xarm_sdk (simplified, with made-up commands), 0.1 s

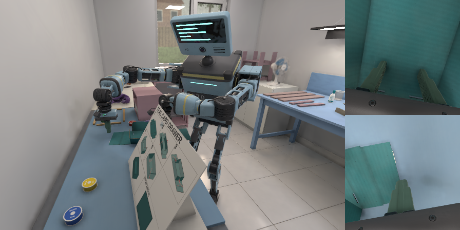R 620 -371 62, -2 1 -100, 63 -78 -2, 0. L 442 -137 27, 11 -14 -98, -78 -63 0, 60. Base. Camera 1154 383 509, -79 -48 -38, -53 85 1
right.set_servo_cartesian([620.0, -370.6, 62.1, -179.1, 0.5, 39.0])
right.set_gripper_position(0)
left.set_servo_cartesian([441.8, -137.0, 27.1, 179.9, -10.6, -50.8])
left.set_gripper_position(460)
base.move(0.0, 0.0, 0.0)

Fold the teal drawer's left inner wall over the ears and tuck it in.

right.set_servo_cartesian([625.5, -378.8, 57.1, -179.3, 0.4, 39.0])
left.set_servo_cartesian([441.9, -135.9, 13.4, 179.6, -10.2, -50.9])
base.move(0.0, 0.1, 0.0)
